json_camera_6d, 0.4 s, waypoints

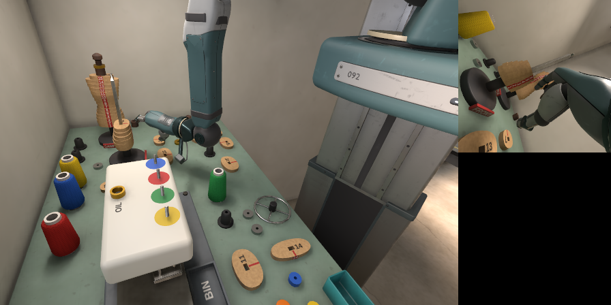R -259 -76 756, -54 16 82, -71 -61 -35, 52, tips 15 1 124, 15 93 125, 6 44 74. Base. Camera 478, 7 -84 -54
{"arm": {"position": [-0.259, -0.076, 0.756], "rotation": [-0.444, 0.778, -0.445, -0.713, -0.608, -0.351], "gripper": 0.052, "thumb": [0.015, 0.001, 0.124], "index": [0.015, 0.093, 0.125], "middle": [0.006, 0.044, 0.074]}, "base": [0.000, 0.000, 0.000]}

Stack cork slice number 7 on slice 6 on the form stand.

{"arm": {"position": [-0.273, -0.078, 0.835], "rotation": [-0.628, 0.281, -0.726, -0.589, -0.781, 0.207], "gripper": 0.052, "thumb": [0.015, 0.001, 0.124], "index": [0.015, 0.092, 0.125], "middle": [0.006, 0.044, 0.073]}, "base": [0.000, 0.000, 0.000]}
